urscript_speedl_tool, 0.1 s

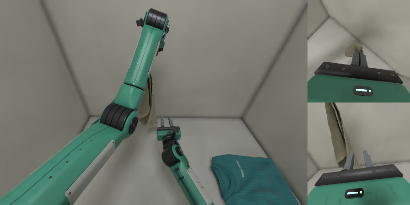R 65 508 507, -6 -3 100, 100 1 6, 30. L -32 243 655, -19 85 49, 88 -7 48, 3. Base. Head 0 38. Camera 1665, 0 62 79, 100 0 0

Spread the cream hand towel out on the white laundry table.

speedl(in_tool([0.000, 0.000, 0.000, 0.00, 0.00, 0.00]), a=5) # right
rq_move(185) # right
speedl(in_tool([0.000, 0.000, 0.000, 0.00, 0.00, 0.00]), a=5) # left
rq_move(255) # left
set_base([0.000, 0.000, 0.00])
set_head([0.00, 0.00])
